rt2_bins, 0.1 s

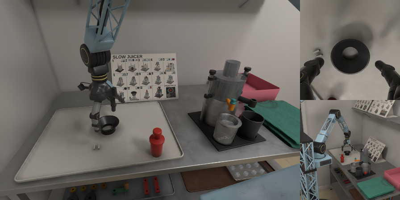R 664 367 85, 0 0 -100, 86 -50 0, 125, tips 0 -75 176, 30 124 157, 0 73 178, -30 124 157. Camera 83 333 500, 83 -24 -51, -28 -96 1

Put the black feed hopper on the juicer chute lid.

0 128 128 122 128 128 128 45 128 128 128 128 128 128 128 128 128 128 128 128
